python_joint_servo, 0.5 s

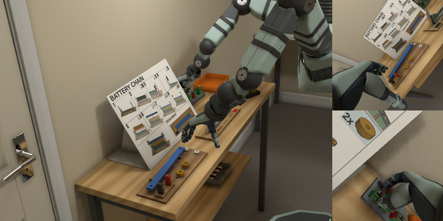R joints 111 11 30 85 39 13 4, 613 -190 868, 1 -2 -100, 94 -34 2, 30, tips 13 18 104, 20 60 106, 5 60 105, -9 34 55. L joints 162 31 -43 117 -27 -14 -61, 411 419 995, 0 0 -100, -94 34 0, 81, tips 13 10 103, 18 -89 104, 3 -89 105, -11 -90 102. Torso joints 745. Base. Camera 204 1479 1623, 26 -86 -43, -97 -25 -7
right.servo_j([1.942, 0.189, 0.528, 1.481, 0.685, 0.224, 0.075])
right.gripper.move(0.030)
right.move_thumb(0.013, 0.018, 0.104)
right.move_index(0.020, 0.060, 0.106)
right.move_middle(0.005, 0.060, 0.105)
right.move_ring(-0.009, 0.034, 0.055)
left.servo_j([2.832, 0.539, -0.743, 2.046, -0.463, -0.240, -1.073])
left.gripper.move(0.081)
left.move_thumb(0.013, 0.010, 0.103)
left.move_index(0.018, -0.089, 0.104)
left.move_middle(0.003, -0.089, 0.105)
left.move_ring(-0.011, -0.090, 0.102)
torso.move(0.745)
base.move(0.000, 0.000, 0.000)

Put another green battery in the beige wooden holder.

right.servo_j([1.883, 0.176, 0.514, 1.446, 0.659, 0.252, 0.077])
right.gripper.move(0.022)
right.move_thumb(0.013, 0.023, 0.104)
right.move_index(0.020, 0.054, 0.105)
right.move_middle(0.005, 0.055, 0.105)
